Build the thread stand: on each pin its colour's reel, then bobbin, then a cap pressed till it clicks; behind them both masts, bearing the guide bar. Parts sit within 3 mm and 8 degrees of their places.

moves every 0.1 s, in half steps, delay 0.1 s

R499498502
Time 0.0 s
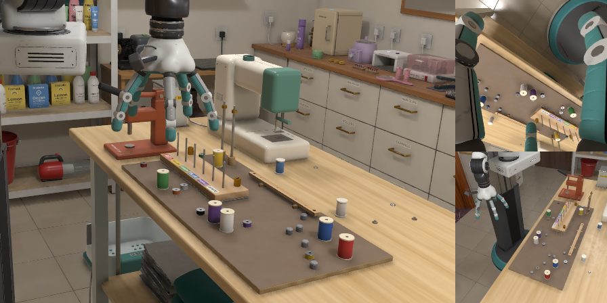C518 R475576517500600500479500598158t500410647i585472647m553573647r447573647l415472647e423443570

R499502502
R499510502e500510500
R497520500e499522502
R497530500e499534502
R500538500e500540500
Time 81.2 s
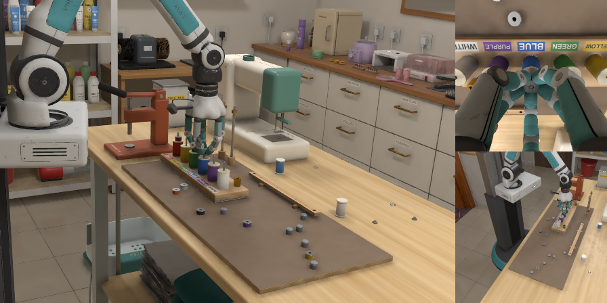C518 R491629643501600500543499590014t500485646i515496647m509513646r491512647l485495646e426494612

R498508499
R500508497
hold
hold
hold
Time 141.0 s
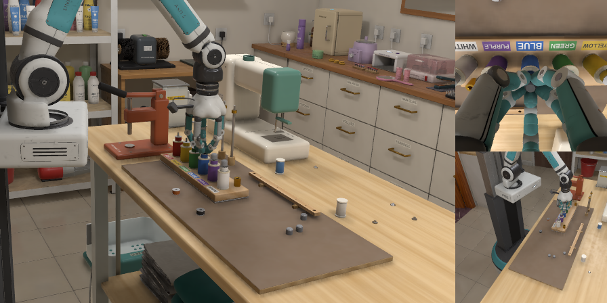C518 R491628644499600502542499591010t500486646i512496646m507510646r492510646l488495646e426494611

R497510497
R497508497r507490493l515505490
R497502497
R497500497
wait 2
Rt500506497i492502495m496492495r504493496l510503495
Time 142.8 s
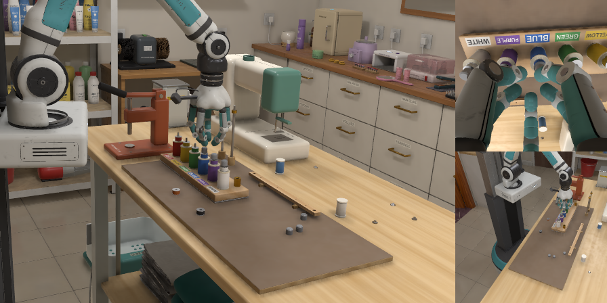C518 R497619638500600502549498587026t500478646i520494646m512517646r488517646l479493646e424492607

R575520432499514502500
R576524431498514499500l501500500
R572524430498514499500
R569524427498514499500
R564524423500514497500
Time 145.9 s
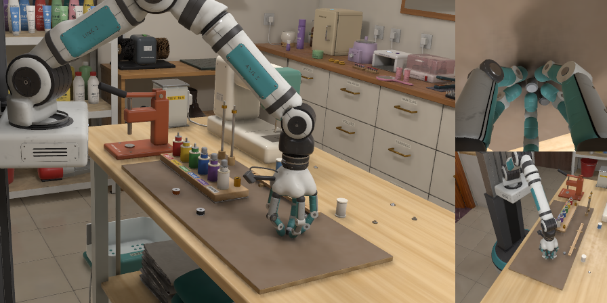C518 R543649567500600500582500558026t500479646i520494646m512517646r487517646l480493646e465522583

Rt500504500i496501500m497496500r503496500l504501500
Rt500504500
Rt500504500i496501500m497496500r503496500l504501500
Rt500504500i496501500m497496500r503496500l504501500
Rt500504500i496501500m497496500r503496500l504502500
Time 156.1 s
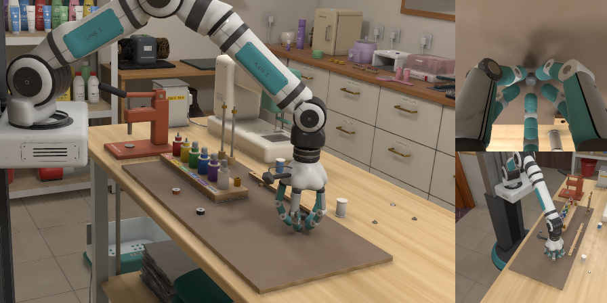C518 R549647572500600500542500591026t500478646i521493646m512517647r487517647l479493646e467525585

R498506499t500504500i496501500m497495500r503496500l504501500
Rt500504500i496501500m497495500r503496500l504501500
R497500500t500504501i496502501m497495500r503496500l504501501
Rt500504500i496502500m496495499r503496500l504501500
R499496502499500502500t500505500i495502500m496495499r503496500l505502500
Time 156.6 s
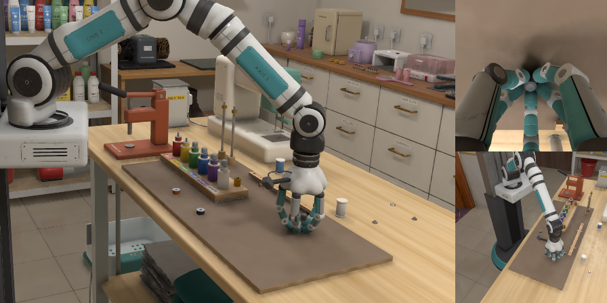C518 R549649572500600500542500591014t500484647i516495647m508511647r491512647l484495647e468525585

R494490508t500500499i495502500m499499499r501499500l506502500
R486480523i497501500r500500499l501500499
R473472548t500506497i494502496m495493495r505493495l507502495
R464472571t500510495i489503492m491488492r509488492l512504492
R457474586t500513494i485504490m489485489r511485490l516505490
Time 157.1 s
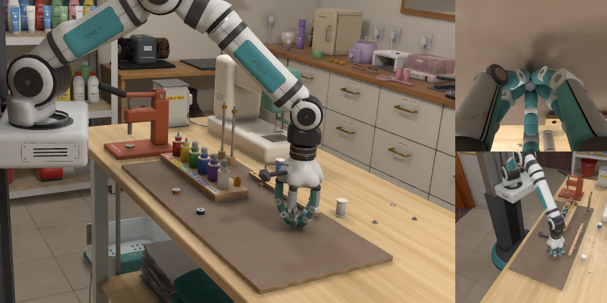C518 R544644582500600500542500591011t500485647i513496647m507510647r492510647l486496647e464519590

R454474589
R454472589
R455472588m490486490
R454472589
R453474588
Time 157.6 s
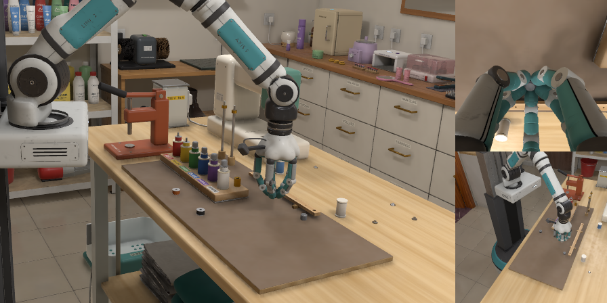C518 R534638604500600499542501591010t500485647i513496646m507509647r493510647l487496646e454509601

R451474587
R450472586
R445472582
R439472577
R433474571
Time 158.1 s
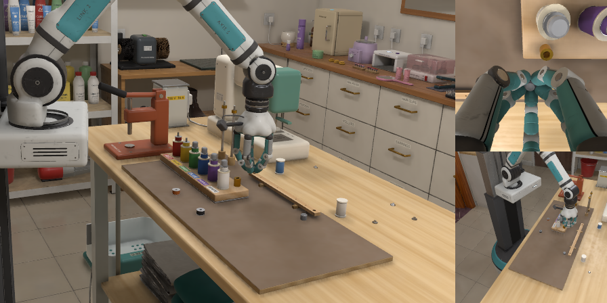C518 R518630630500600499542501591009t500485647i513496646m507509647r493510647l487496646e443502609

R430474569
R427472566r508486490
R425472565
R425474565
R425474565
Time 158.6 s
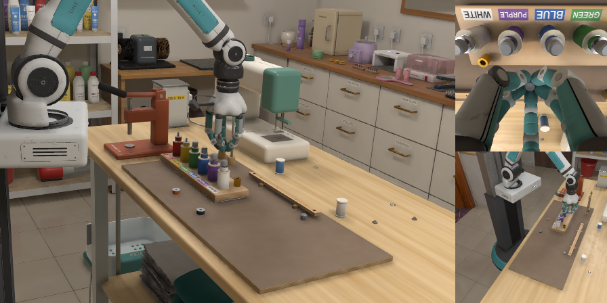C518 R500624647500600499542501591009t500485647i513496646m507509647r493509647l487495646e429495613

R425472565m490487491r509487491
R426474564
R430486562
R438500555
R459514534
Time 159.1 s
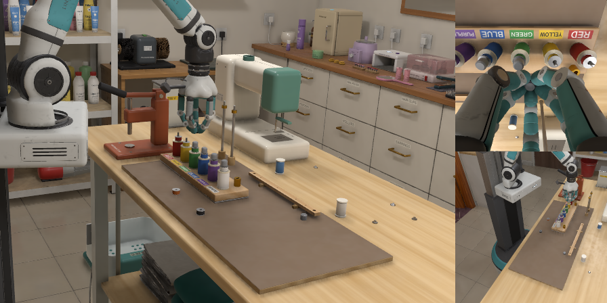C518 R481619665500600499542501591009t500485647i513496646m507509647r493509647l487495646e419492616

R481524513
R494518501
hold
hold
hold
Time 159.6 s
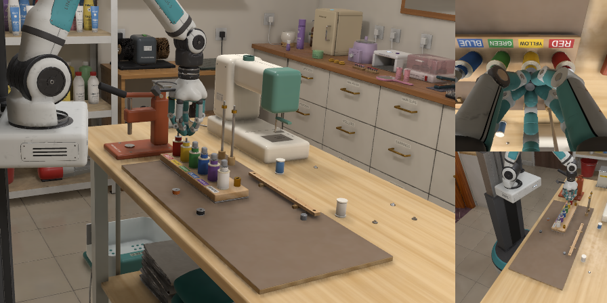C518 R477623668500600499542501591009t500485647i513496646m507509647r493509647l487495646e420493618

R500498500
R500502500
R500508500
R500508500
R500508500
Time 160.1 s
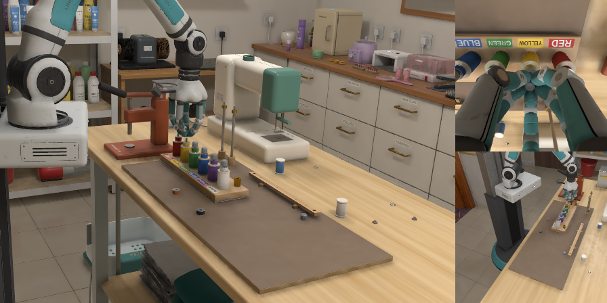C518 R478624669500600500542501591009t500485647i513496646m507509647r493509647l487495646e421493619

R500508497
R498508496
R498508499
R498508499
R498508499
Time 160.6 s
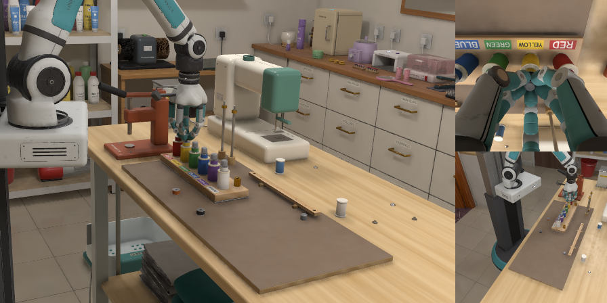C518 R478627668500600499542501591009t500485647i513496646m507509647r493509647l487495646e422494620

R498508499
R498508499t500513493i485503491m491487491r509488492
R500510497
R500508497
R498502499
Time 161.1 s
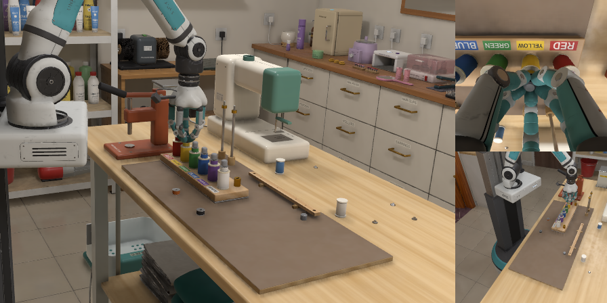C518 R478628668500600500542500591009t500485647i513496646m507509647r493509647l487495646e423495620

hold
hold
R500498497
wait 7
R498500499t500510494i489502493m493490493r506491494l511503494
R498502499500502500500t500504498i496501498m498497498r502497498l504501498
Rt500499500i501500500m500501500r500501500l499500500
Rm500501500r500501500
Rt500499500m500501500r500501500
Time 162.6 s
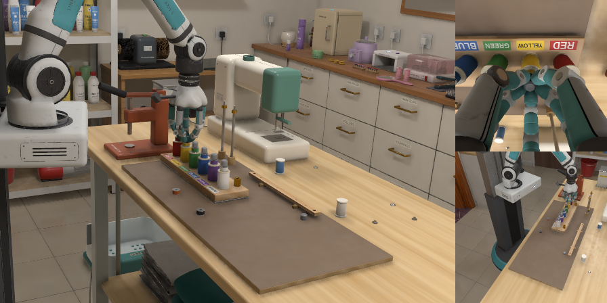C518 R478628668500600500543501590012t500484647i514496646m508510647r492510647l486495647e422494620

R498498499i501500500m500501500r499501500l499500500
R500482497500502500500t500497500i503499500m502502500r498502500l497499500
R505464494501504498500t500493499i507497499m505507499r495507499l493498499
R525452479504508498500i506498500
R546452463504512498500t500498500i504499501r497505500l496499500
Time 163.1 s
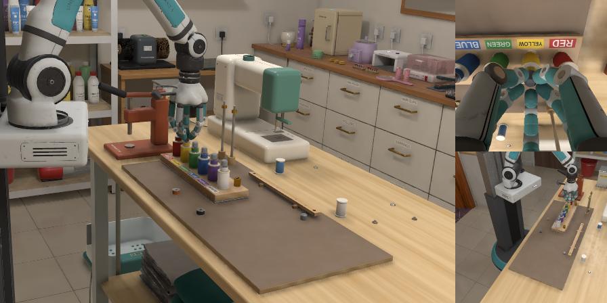C518 R479623668500600500545500589021t500479647i518494646m510513647r490514646l482494646e420493617

R568476447503512497500t500501500l499500501
R580504439503512497500
R584520437503514497500
R582524439503514497500
R582522439501514496500
